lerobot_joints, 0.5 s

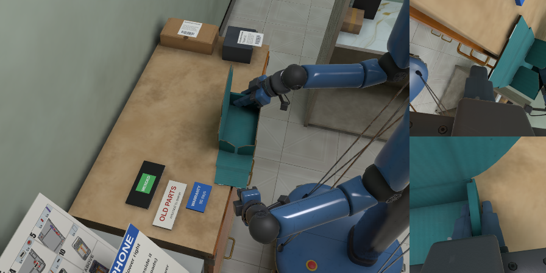R joints -23 -11 107 -20 -52 23, 505 -98 28, 73 2 -68, 8 -100 5, 14. L joints 33 -6 93 51 -94 -7, 418 232 -6, 34 -71 -62, 27 -56 79, 0. Torso joints 786. Base. Camera 379 818 1040, 16 -58 -80, -96 -27 1
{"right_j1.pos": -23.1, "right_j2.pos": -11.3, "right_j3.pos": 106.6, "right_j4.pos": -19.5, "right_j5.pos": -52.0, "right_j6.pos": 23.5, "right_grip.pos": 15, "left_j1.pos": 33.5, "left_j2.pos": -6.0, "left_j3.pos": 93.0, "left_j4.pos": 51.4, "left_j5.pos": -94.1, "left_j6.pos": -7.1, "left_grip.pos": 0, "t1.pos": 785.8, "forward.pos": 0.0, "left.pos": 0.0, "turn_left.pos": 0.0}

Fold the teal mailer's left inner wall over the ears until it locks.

{"right_j1.pos": -23.3, "right_j2.pos": -10.9, "right_j3.pos": 105.9, "right_j4.pos": -20.8, "right_j5.pos": -52.1, "right_j6.pos": 24.0, "right_grip.pos": 5, "left_j1.pos": 30.2, "left_j2.pos": -2.8, "left_j3.pos": 95.9, "left_j4.pos": 54.6, "left_j5.pos": -96.6, "left_j6.pos": -0.8, "left_grip.pos": 0, "t1.pos": 785.6, "forward.pos": 0.0, "left.pos": 0.1, "turn_left.pos": 0.0}
